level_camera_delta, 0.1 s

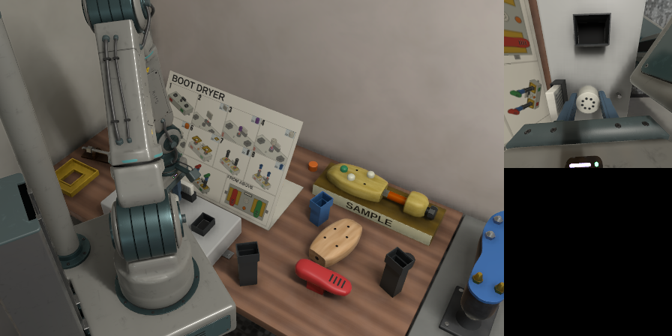R -200 977 921, 0 100 1, -49 1 -87, 40. Base. Camera 1059, 0 68 73, 100 -1 0

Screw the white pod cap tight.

R500500501500520500496
